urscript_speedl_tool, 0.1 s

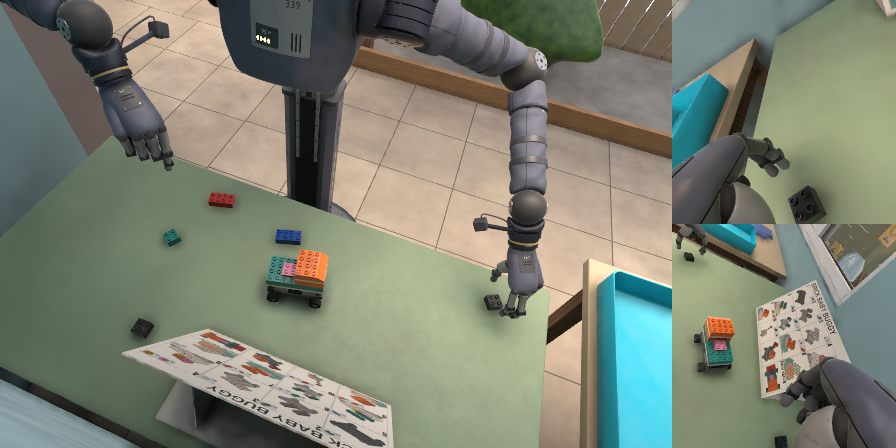R -278 549 536, 0 100 0, 62 0 -78, 28, tips 15 17 124, 15 76 126, 7 44 74, -10 40 66, -21 39 60. L 446 833 423, 0 100 0, -11 0 99, 71, tips 15 -4 124, 24 -89 125, 6 -90 125, -10 -40 66, -21 -39 59. Base. Camera 883, 6 81 59, 100 -8 0

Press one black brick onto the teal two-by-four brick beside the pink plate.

speedl(in_tool([0.000, 0.000, 0.000, 0.00, 0.00, 0.00]), a=5) # right
rq_move(179) # right
set_thumb([0.000, 0.000, 0.000]) # right
set_index([0.000, 0.000, 0.000]) # right
set_middle([0.000, 0.000, 0.000]) # right
set_ring([0.000, 0.000, 0.000]) # right
set_little([0.000, 0.000, 0.000]) # right
speedl(in_tool([0.000, -0.001, 0.080, 0.00, 0.00, 0.00]), a=5) # left
rq_move(92) # left
set_thumb([0.000, -0.021, 0.000]) # left
set_index([0.000, 0.019, 0.000]) # left
set_middle([0.005, 0.022, 0.000]) # left
set_ring([0.000, 0.000, 0.000]) # left
set_little([0.000, 0.000, 0.000]) # left
set_base([0.000, 0.000, 0.00])
